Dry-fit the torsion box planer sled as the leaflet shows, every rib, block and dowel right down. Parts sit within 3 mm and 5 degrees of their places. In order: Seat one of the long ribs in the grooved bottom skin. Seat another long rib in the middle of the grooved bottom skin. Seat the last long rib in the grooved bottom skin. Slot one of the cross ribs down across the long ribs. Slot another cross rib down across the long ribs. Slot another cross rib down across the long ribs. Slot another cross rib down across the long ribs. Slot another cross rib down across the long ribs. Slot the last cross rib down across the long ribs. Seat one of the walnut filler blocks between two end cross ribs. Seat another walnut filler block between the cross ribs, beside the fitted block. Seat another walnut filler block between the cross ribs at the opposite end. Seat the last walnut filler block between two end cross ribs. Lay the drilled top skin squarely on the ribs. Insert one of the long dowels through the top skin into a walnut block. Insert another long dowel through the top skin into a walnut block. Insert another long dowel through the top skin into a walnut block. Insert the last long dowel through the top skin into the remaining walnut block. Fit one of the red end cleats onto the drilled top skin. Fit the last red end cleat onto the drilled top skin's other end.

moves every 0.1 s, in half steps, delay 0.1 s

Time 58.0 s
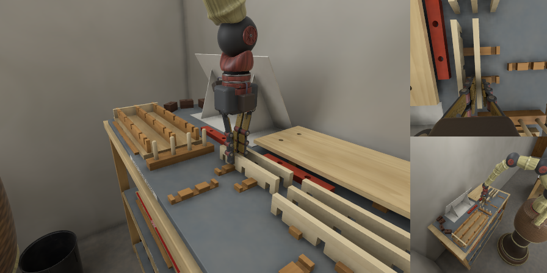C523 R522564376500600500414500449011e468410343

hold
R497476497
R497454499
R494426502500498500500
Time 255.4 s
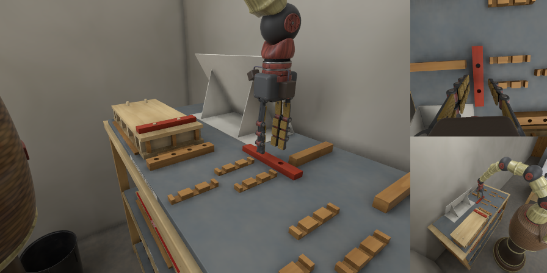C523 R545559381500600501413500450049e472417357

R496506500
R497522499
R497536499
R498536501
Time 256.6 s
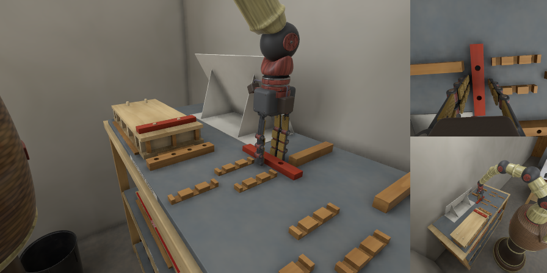C523 R545568381500600500413500451048e474424358

R496496500500500500460
R496496500500500500460
hold
R497496499
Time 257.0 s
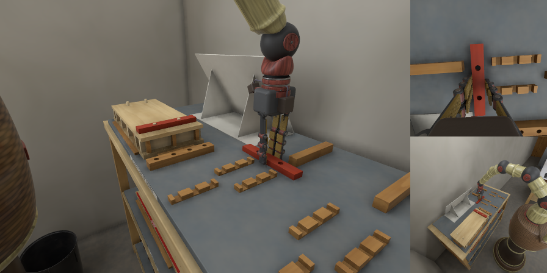C523 R545568381500600500413500451029e474424358

hold
hold
hold
hold
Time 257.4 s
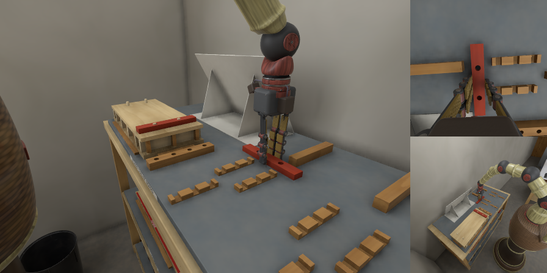C523 R545568381500600500413500451029e474424358

hold
R496494502
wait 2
R496496500
hold
R497492499
R497478499
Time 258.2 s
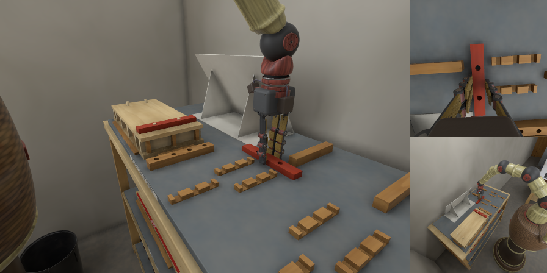C523 R545568381499600500413500451029e474424358

R497458499
R496432502
R493412505500498500500
R480404515500494500500
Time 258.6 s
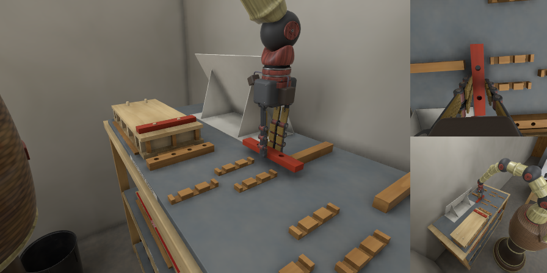C523 R545560381500600501413500451029e472418357

R463408531500486500500
R442434551498478501500
R426462567499472503500
R417486575499470503500
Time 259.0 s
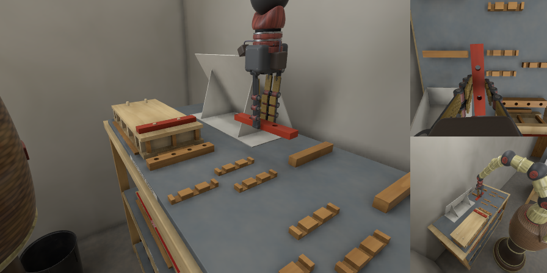C523 R539543388501600501418501443029e464403359

R418492577501468502500
R414496574501468502500
R414496574500468500500
R414496574500468500500
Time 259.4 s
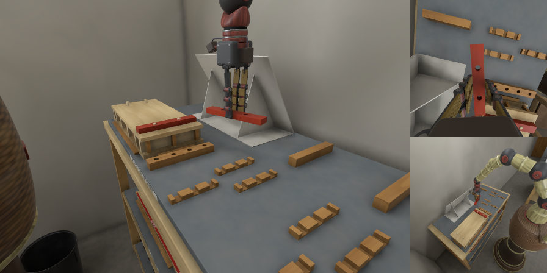C523 R522541403500600500433500426029e455398368

R414496574501468502500
R417496575501468502500
R419496574501468502500
R416498573501468502500
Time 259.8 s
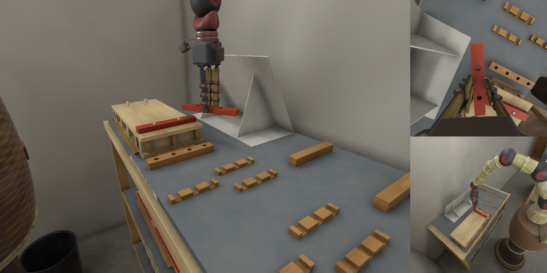C523 R504541420500600500452500412029e446395377

R418496572503468501500
R418494572503468501500
R418496572501468502500
R418496572500468500500
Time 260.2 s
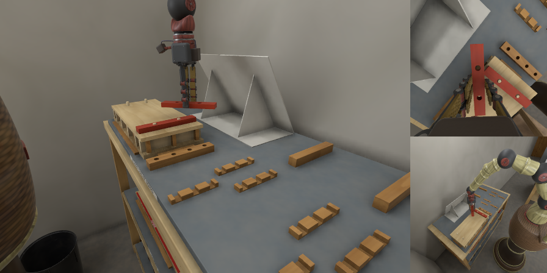C523 R487541435500600500474500404029e437393386

R418498572500468500500
R418496572503468501500
R418496572503468501500
R420496572501468502500
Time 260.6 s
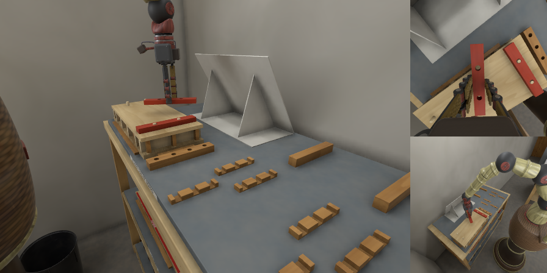C523 R470541452500600499497499400029e427394395

R420496572501468502500
R420496572501470502500
R420496572503470501500
R420494572503468501500
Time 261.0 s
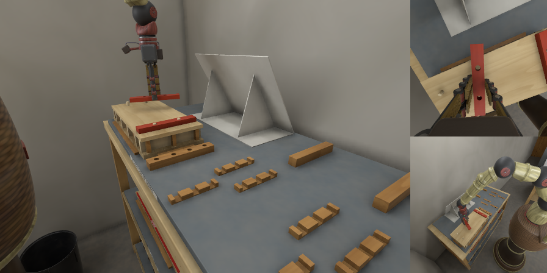C523 R452542467500600499520499402029e417396404

R419496570501468502500
R423496568500470500500
R431498562502472499500
R451504543503480501500
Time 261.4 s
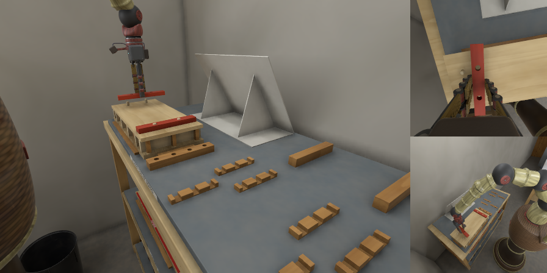C523 R436541483500600499542499409029e408400411

R472512521501490502500
R492508506503496501500
hold
hold
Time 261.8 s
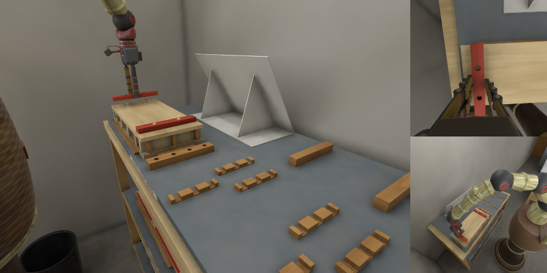C523 R428544490500600499551499414029e404404415

hold
hold
hold
R501496497
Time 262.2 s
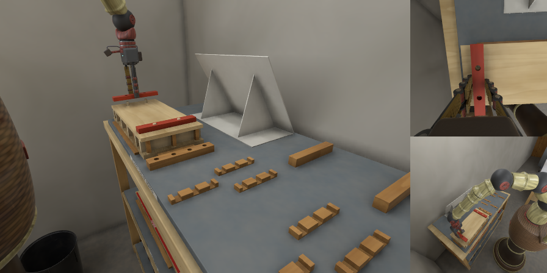C523 R429544490500600500551500414029e404404415

R502496495
R502496495
hold
hold
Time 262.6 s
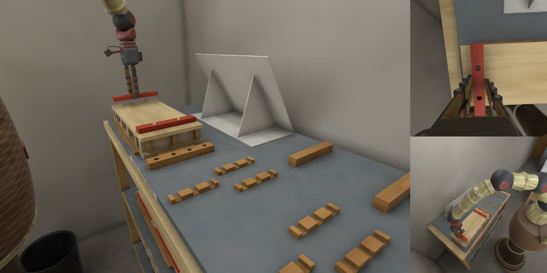C523 R429544490500600500551500414029e404404415

R501502497498500501500
R501508497499500503500
R500510496
R501510497
